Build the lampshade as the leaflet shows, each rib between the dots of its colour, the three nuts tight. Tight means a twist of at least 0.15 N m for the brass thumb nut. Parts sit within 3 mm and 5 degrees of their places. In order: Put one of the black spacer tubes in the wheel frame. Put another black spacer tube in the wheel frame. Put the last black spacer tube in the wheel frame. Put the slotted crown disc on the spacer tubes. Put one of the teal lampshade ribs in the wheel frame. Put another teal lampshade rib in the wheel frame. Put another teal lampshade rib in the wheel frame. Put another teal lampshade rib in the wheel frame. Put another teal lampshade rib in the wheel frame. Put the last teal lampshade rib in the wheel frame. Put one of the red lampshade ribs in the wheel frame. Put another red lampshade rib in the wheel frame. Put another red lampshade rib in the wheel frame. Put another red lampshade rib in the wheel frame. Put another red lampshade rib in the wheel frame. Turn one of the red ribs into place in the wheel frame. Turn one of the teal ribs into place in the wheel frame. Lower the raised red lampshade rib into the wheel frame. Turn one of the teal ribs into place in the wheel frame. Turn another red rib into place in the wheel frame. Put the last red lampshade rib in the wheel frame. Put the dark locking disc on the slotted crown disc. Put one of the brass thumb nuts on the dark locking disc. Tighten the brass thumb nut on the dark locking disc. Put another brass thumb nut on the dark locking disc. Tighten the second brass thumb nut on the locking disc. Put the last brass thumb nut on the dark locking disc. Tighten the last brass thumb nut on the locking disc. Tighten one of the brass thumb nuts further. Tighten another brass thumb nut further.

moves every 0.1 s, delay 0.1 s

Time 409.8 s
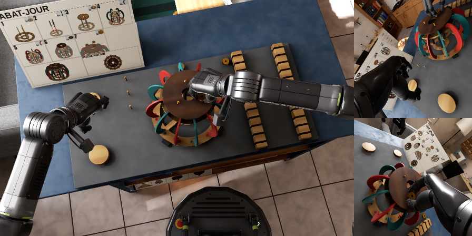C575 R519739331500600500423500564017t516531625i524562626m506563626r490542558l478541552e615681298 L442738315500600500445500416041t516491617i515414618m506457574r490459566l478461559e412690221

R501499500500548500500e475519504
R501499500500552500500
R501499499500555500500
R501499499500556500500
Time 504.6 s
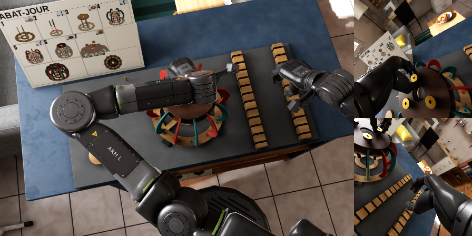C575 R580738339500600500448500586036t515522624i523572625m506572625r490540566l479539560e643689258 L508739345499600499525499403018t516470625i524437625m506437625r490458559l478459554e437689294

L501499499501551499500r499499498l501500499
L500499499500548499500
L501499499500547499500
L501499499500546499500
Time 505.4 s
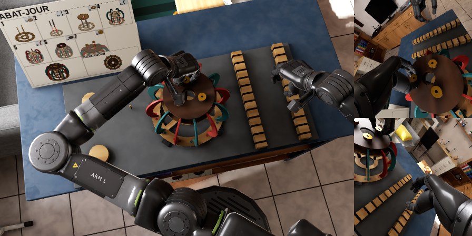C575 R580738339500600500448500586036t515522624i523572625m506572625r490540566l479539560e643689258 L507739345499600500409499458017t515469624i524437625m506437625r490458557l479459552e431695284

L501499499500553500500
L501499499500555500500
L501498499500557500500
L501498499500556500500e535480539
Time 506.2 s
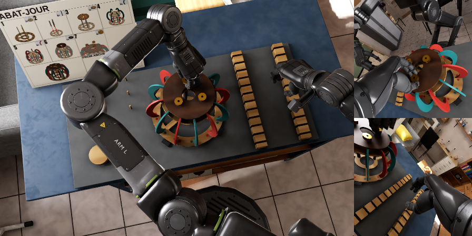C575 R580738339500600499448500586036t515522624i523572625m506572625r490540566l479539560e643689258 L508739345500600500437500577017t516470625i524437625m506437625r490458557l479459552e449684306

L500499498500492500500t500501500i500499500m500499500
L500499498500471500500t500501500i500498500m500498500
L500499498500453500500t500501500i500497500m500497500
L499499498500445500500t500502500i500497500m500497500
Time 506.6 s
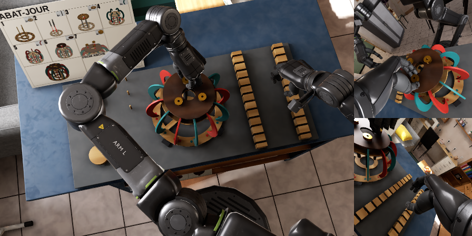C575 R580738339500600500448500586036t515522624i523572625m506572625r490540566l479539560e643689258 L508739345500600500418500558021t515472625i524436626m506436625r490458557l479459552e442687300

L500499498500444500500t500504500i500496500m500496500r500500502l500501502
L501499498501445500500r500502503l501502503e477520462
L501498499501447500500t500502500r500502504l501503503
L501498499501450499500r500502504l501502503
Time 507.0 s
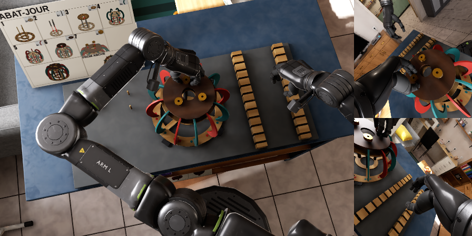C575 R580738339500600500448500586036t515522624i523572625m506572625r490540566l479539560e643689258 L508739345499600500402499483029t515476625i524432625m506432625r490459560l479461555e432694285

L501499499501454499500l500500502e491511479
L501499499501455500500r500500502l500500502
L501498499500455500500t500499500r500500502
L501499499500454500500r500500502l500500502
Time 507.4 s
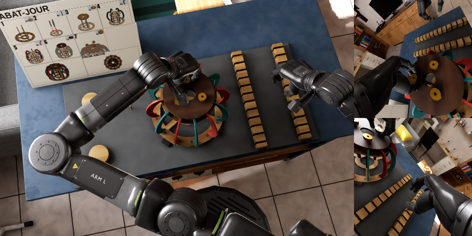C575 R580738339500600500448500586036t515522624i523572625m506572625r490540566l479539560e643689258 L508739345499600500434500425030t515476625i524431626m506431625r490460563l479462558e430696280

L501499499500453500500r500500502
L501499500501451500500
L501499500500448500500l501499501
L501499500500446500500
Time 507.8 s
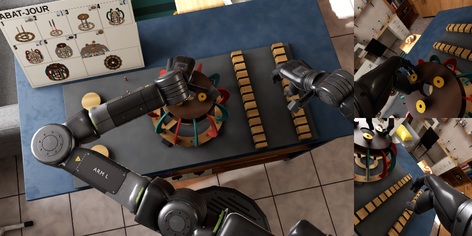C575 R580738339500600500448500586036t515522624i523572625m506572625r490540566l479539560e643689258 L508739345500600500496500400029t515475625i524431626m506431625r490460565l478462559e435691290

L501499500500444501500e539478548
L501499499500443501500
L501498499499443501500e543480539
L500499498499443501500t500496500i500503500m500502500
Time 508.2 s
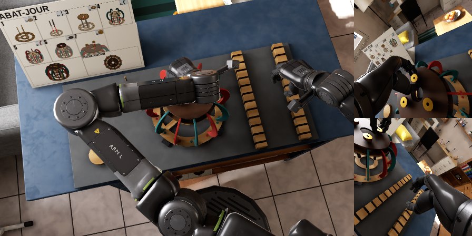C575 R580738339500600500448500586036t515522624i523572625m506572625r490540566l479539560e643689258 L508739345501600501569500428029t515475625i524431626m506431625r490460566l479461560e451683308

L500498499499443501500t501493500i500506500m500505500e537485525
L500499498499446501500i500506500e531483518
L500498498499464501500t500493500i500506500m500505500
L500498498499485501500t500499499m500505500
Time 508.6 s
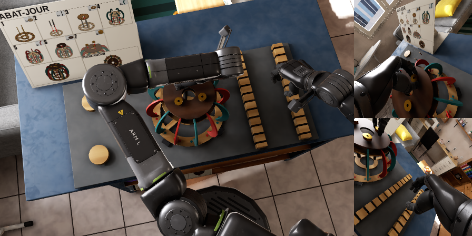C575 R580738339500600500448500586036t515522624i523572625m506572625r490540566l479539560e643689258 L508739345500600501600500496019t514471625i524437626m506436625r490460566l479461560e463677316

Li499501499m500503500
L500499498t502492498i499504499m500502499l500500499
Lt502487497i499505498m500502498r500500497l500500497
Li499505499
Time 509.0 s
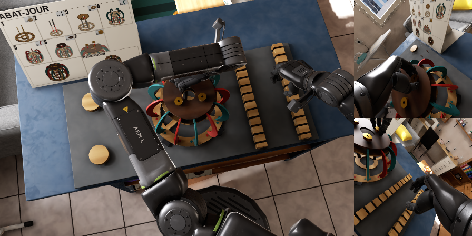C575 R580738339500600500448500586036t515522624i523572625m506572625r490540566l479539560e643689258 L508739345500600500600500503018t514471625i524438626m506438625r490460566l479461559e464677316

L500499499500510500500r500500497l501500497
L500499499500531500500r500500497l501499498e484500491
L499499498500548499500i499506498l501499498
L499498498500555500500t501490498r500500497l500500498
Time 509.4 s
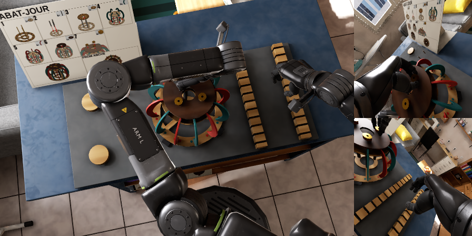C575 R580738339500600500448500586036t515522624i523572625m506572625r490540566l479539560e643689258 L508739345500600500597500474017t514469625i524437626m506438625r490460561l479460556e458678313

L500499499500556500500e463512472
L500499499500556500500r500499498l500499498
L500499498500556500500
L500499498501556500500
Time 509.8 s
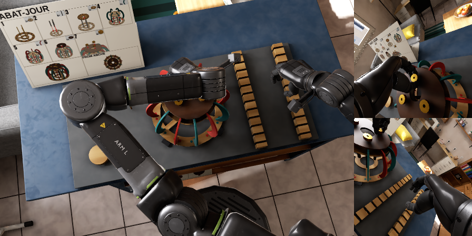C575 R580738339500600500448500586036t515522624i523572625m506572625r490540566l479539560e643689258 L508739345500600499548499412017t515469625i524437626m506438625r490460559l479460553e442685300

L501499499501555499500r500499499l500499499
L501499499500552499500
L500499499500550500500
L500499499501547499500
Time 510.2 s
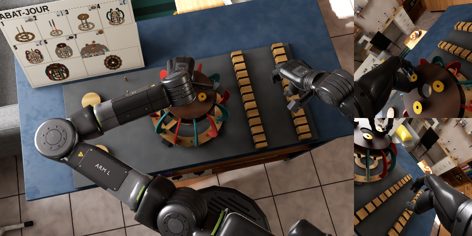C575 R579738339500600500448500586036t515522624i523572625m506572625r490540566l479539560e643689258 L508739345499600499473499404017t515469625i524437626m506437625r490459558l478458552e431696283

L501499499500545499500
L501499499500545499500
L501499499500545499500
L501499499500545500500
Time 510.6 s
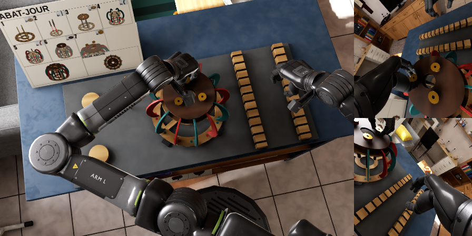C575 R580738339500600500448500586036t515522624i523572625m506572625r490540566l479539560e643689258 L508739345500600500419500441017t515468625i524437626m506437625r490459558l478458552e430696281

L501499499500548500500
L501499499500552500500t499491497r499499499
L501499499500555500500
L501498498500556500500
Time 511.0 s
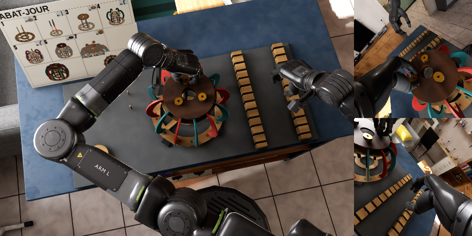C575 R580738339500600500448500586036t515522624i523572625m506572625r490540566l479539560e643689258 L507739345499600500400499507017t514469625i524437626m506437625r490458557l478458552e437690293

L501498498500557500500
L501498498500553500500e534483535
L501498498500534500500
L501498498500513500500t500493498i499504499
